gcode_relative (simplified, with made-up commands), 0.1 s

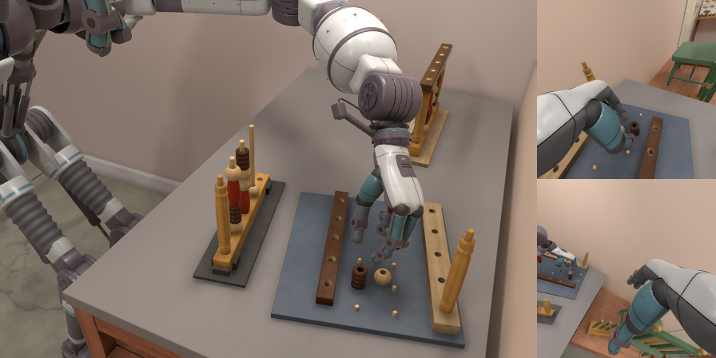R 644 -391 512, 0 0 -100, 100 0 0, 119, tips 21 -14 152, 30 130 154, 6 130 155. L 890 -80 88, -21 -31 -93, -82 58 -1, 19, tips 21 -30 153, 23 -85 154, 9 -54 93. Base. Camera 1012 -674 627, -38 73 -57, 89 46 0

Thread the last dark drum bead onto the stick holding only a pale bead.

T2 G91 G1 X1.6 Y-1.9 Z-2.9
